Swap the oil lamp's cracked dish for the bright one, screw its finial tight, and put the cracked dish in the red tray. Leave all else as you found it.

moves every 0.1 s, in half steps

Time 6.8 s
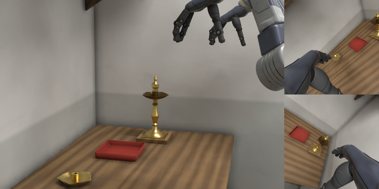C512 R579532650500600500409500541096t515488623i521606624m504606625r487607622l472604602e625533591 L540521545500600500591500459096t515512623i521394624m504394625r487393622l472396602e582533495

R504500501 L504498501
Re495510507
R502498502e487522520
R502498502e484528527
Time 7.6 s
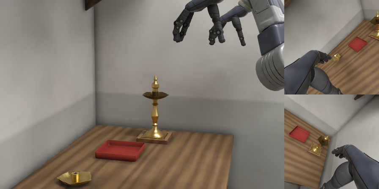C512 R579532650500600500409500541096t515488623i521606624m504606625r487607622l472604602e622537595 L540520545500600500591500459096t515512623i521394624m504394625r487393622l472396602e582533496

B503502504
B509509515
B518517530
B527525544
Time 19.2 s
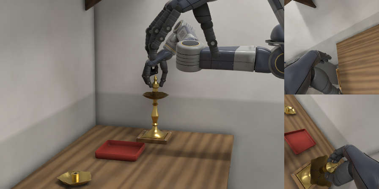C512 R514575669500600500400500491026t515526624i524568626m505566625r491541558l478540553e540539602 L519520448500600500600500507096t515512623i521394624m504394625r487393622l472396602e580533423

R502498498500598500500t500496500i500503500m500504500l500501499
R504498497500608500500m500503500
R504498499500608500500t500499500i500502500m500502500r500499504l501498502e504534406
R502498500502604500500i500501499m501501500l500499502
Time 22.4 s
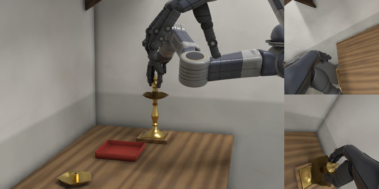C512 R514574669500600499464501593033t515523624i524570626m506570625r490540562l479539556e541547574 L519520447500600500600500507096t515512623i521394624m504394625r487393622l472396602e580533423

R500500502502596500500t500505500i500495500m500495500e501526506
R501498504502598500500t500505500i500495500m500495500
R502498502502574500500t500505499i499497499m500498499r499500500
R504498501502534500500t501514496i499494498m500494497r500500497l500501498
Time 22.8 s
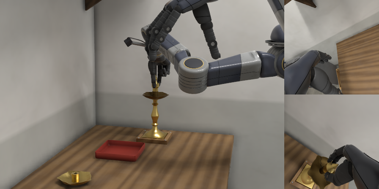C512 R514574669500600500525500597026t515526625i524567626m506567626r490540566l479539560e541551578 L519521447500600500600500507096t515512623i521394624m504394625r487393622l472396602e580533423

Rt503521493i498491497m500491496l501500497
R504498501t503514496i499494498m500494498r500500497l501501497
Rt503516495i499493498m499493497r500500497l501501497
R504498501500502500500t502513496i499494498m499494498r500500497
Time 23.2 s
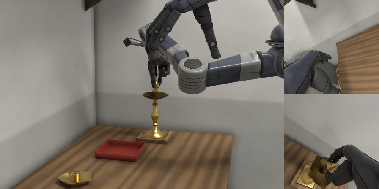C512 R514575669500600500533499594023t515528624i524566625m507567625r490540563l479540556e541551579 L519520447500600500600500507096t515512623i521394624m504394625r487393622l472396602e580533423

R504498501500506500500r500500497l500500498
R502498502498480500500t502515496i499492498r500500497l500500498
R502498502498434500500t502518495m500493497l500500498e505494469
R504498499500408502500t502520494i499491498m500492497r500501497l500501498
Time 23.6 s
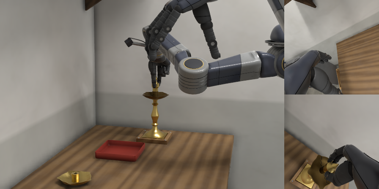C512 R514575669500600499512501599023t516528624i524566625m506566625r490540559l479540553e541551576 L519520447500600500600500507096t515512623i521394624m504394625r487393622l472396602e580533423

R504498499500404502500t501518495i499492498m500494498l500501498
R502498502500404500500t501519494i498490497m500492497
R502498502500402500500t500518494r499501499l500501499
R502498502500400500500
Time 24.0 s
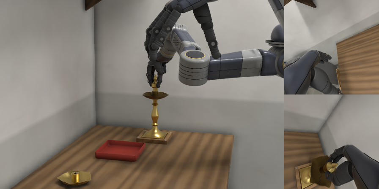C512 R514575669500600499451501587022t516529624i524567625m506566625r490541557l478541551e540544576 L520520447500600500600500507096t515512623i521394624m504394625r487393622l472396602e580533423

R502498502500396500500r500502499
R502498502500394500500
R502498502500392500500e502468595
R502498502500398502500t500514496i499493498m500494498
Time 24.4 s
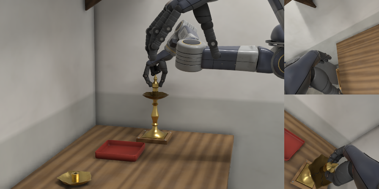C512 R514575669501600500401501516023t516529624i523567625m506566625r490543556l478542551e540536595 L520520447500600500600500507096t515512623i521394624m504394625r487393622l472396602e580533423

R502498500500432502500t500505499i500498500m500498500
R502498500500476500500t500499500i500501500m500501500
R502498498498534498500t499498500i500502500m500502500
R502500498498584498500t499497500i500503500m500503500e491512422
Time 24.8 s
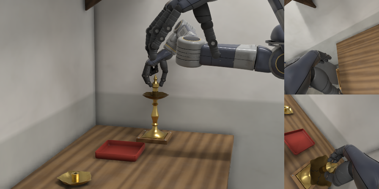C512 R514574669500600500400500498027t516526624i524568625m506567625r490543556l478542551e540536600 L520520448500600500600500507096t515512623i521394624m504394625r487393622l472396602e580533423

R504500497500606500500m500503500
R504498497502608500500i499500500m500501500e501532398
R502498498502602500500t500499500i500499500m500501500r500499502l500499502
R502498500502598500500t500498500i501500500r500498506l500499503e509528434
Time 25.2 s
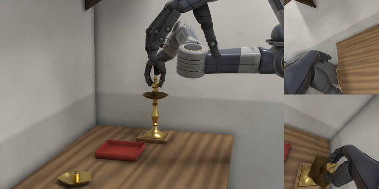C512 R514574669500600499428500570030t515525624i523570625m506570625r490543556l478542551e540542580 L519520447500600500600500507096t515512623i521394624m504394625r487393622l472396602e580533423

R502500502500596498500i501501500r500499504l501498506
R500500500500596498500i500501500
R500500502502596498500t500505500i500495500m501496500r500499506l501499505e504538497 L502498502
R500500502502596500500t500505500i500495500
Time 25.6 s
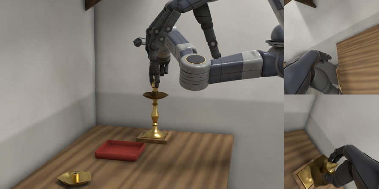C512 R514574669500600499484501599032t515523624i524570625m506570625r490542561l479540557e541549574 L520520447500600500600500507096t515512623i521394624m504394625r487393622l472396602e580533423

R502498502502588500500i500495500m500496500
R504500501502556500500t500501500i499500500m500501500
R504500501500510500500t501506499i499496499m500497499r500500499e499496504
R502500500498454500500t502514496i499493498m500494498r500500497l500500497e502490477
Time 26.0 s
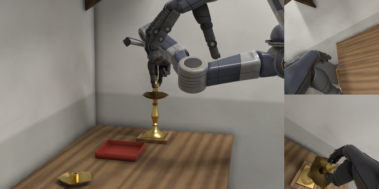C512 R514574669500600500532500595026t515526624i524567625m506567625r491540566l479539559e540550578 L519521447500600500600500507096t515512623i521394624m504394625r487393622l472396602e580533423

R502498500498414500500t501511497i499495498m500495498
R504498499500402500500i499495499r500500497
R502498502500404500500t500513497i499492498m500494498r499500497l501501498
R502498502500406500500t500515496i499491498m500493498l501501498
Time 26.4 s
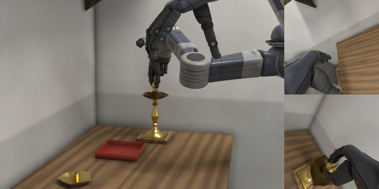C512 R514575669501600499465501594023t516528624i524567625m506567625r490540562l479540556e541545574 L520520447500600500600500507096t515512623i521394624m504394625r487393622l472396602e580533423

R502498502500406502500t500517495i499490497m499492497r500500497l500501498
R504498501500402502500t500520494i498489497m499491497l500500498
R504498501500396500500t501520493r500501497l500500498
R502498502500392500500l500501498
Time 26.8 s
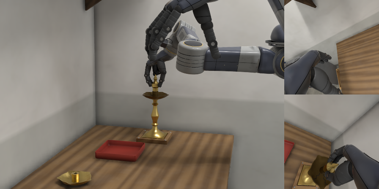C512 R514574669501600500416501554022t516529624i524566625m506566625r490540559l479540554e539537586 L519520447500600500600500507096t515512623i521394624m504394625r487393622l472396602e580533423

R502498502500390502500r500501498l500501498e506474605
R504498501500412502500t500510497i500494498m500495498r500500499l500500499
R502498502498452500500t500501500i500501500m500501500r500499501l500499501
R502498500498508498500t500499500i500502500m500502500
